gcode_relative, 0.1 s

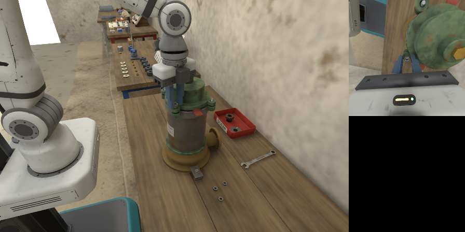R 452 -57 297, 0 1 -100, 93 37 0, 22. Base. Camera 328 -515 582, 21 79 -58, 96 -26 -2

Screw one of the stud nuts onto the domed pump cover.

G91 G1 X-0.4 Y0.2 Z-0.1 A0.1 B-0.2 C2.1 S0.0
